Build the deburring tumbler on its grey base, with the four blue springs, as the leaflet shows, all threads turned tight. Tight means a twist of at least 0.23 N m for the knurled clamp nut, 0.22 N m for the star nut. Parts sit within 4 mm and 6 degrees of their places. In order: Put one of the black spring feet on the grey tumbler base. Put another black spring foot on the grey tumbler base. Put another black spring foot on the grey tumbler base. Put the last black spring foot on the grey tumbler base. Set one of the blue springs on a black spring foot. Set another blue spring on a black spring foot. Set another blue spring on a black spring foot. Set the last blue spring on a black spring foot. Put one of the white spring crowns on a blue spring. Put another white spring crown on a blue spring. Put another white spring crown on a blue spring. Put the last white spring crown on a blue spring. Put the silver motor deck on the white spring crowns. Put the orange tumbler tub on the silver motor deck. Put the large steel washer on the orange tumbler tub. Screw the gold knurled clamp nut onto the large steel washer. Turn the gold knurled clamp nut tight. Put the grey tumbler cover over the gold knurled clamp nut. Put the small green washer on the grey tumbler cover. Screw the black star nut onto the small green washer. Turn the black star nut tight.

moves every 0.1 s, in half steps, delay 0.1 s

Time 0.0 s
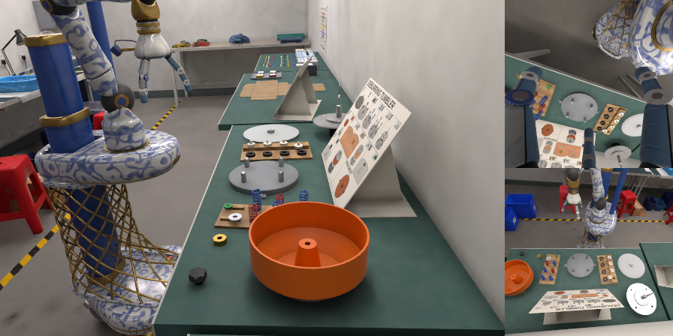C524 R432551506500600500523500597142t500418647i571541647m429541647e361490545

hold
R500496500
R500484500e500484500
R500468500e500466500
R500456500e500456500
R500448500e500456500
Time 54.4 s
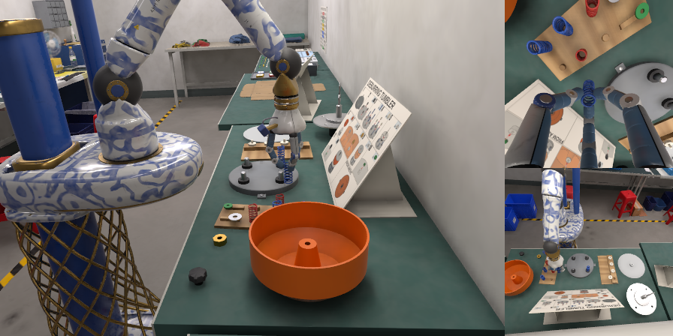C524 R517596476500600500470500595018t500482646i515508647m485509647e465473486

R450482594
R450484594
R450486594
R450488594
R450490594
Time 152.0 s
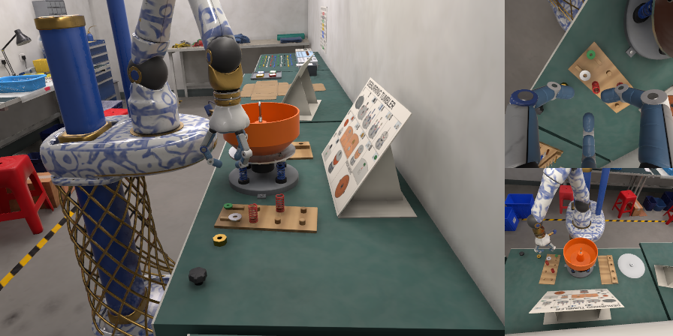C524 R483590453500600501600500505042t500469635i524514632m475514632e454466502

R496600489498538500500
R497584496
R498562500
R498540502
R500524502
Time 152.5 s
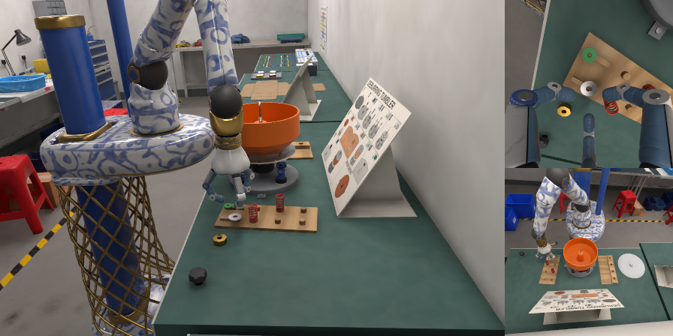C524 R482613451500600501599500483044t500470633i526515633m474515633e468478489

hold
hold
hold
hold
R500518498500502500500
R499534496
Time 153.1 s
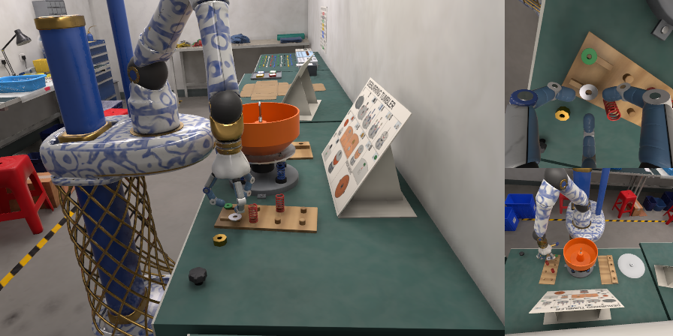C524 R482615451500600501599500484044t500470633i526515633m474515633e469480487

R501534496500502500500
R502526498
R500518500
R500510498
hold
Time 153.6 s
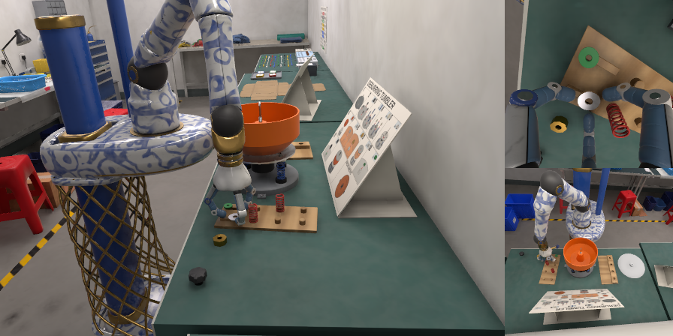C524 R483623451500600501598500482044t500470633i526515633m474515633e471485482

hold
Rt500503500i497499500m502498500
Rt500506500i495498500m504497500
hold
Rt500504500i496497500m504498500
Rt500503500i496497500m504498500
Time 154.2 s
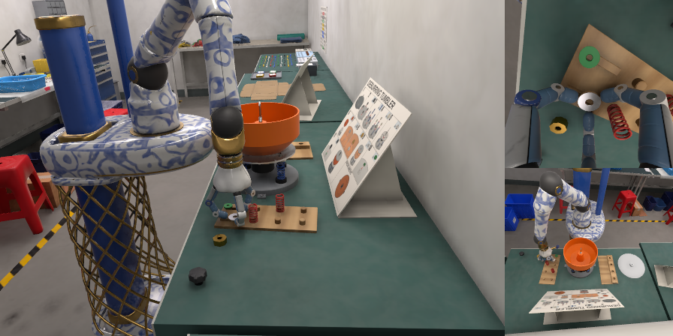C524 R482623450500600501598500482035t500475632i522513633m477513633e472486482

Ri496497500m504498500
Rt500502500i496498500m504498500
Rt500498500i500500499m504498500
Rt500500499i497499498m502499498
Rt500502499i495497497m504498497
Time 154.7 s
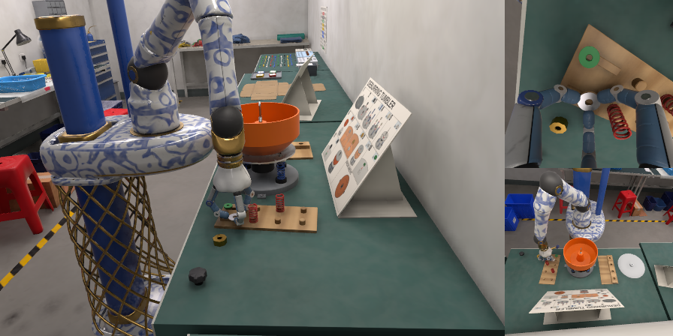C524 R483623450500600500598500482028t500477632i519511633m481511633e471486482

Rt500502499i495498498
R500492500i496498498
R500484502t500502499
R498470500m502499499
R500454500
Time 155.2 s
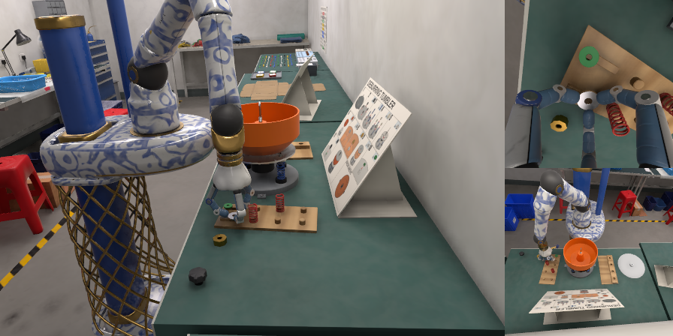C524 R483621451500600501598500482027t500477632i518510632m482510632e471484483

R503430504
R504408507m503498499
R504400518m503498498
R507400525500500500500t500503498i496497498m504498498
R511404534
